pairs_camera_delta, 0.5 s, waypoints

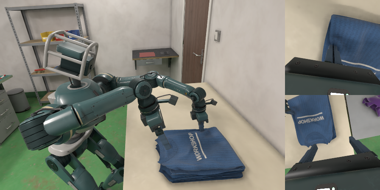R 81 147 639, 43 80 42, 5 44 -90, 104. L 317 180 937, 24 87 44, 4 45 -89, 2. Base. Camera 1467, -6 -90 -44

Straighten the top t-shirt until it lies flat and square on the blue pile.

R: position x=+1 y=+40 z=+28 rotation rx=-0.5 ry=-2.8 rz=+5.8 grip=-33 | L: position x=+0 y=+0 z=+0 grip=-1 | base forward=+0 left=+0 turn_left=+0.0
